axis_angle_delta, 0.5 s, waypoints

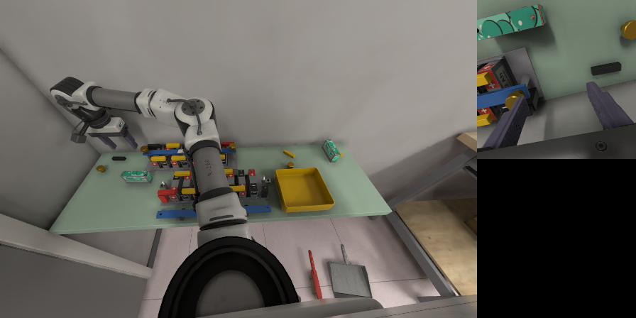R 743 387 114, 12 -3 -99, 10 100 -2, 74. Base. Head -6 48. Camera 248 -8 542, 66 -7 -75, -11 -99 0

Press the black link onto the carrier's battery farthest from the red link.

position: 3.6 8.7 -5.3; rotation: 0.28 -0.82 -0.49 1.4
base: 0.0 0.0 0.0
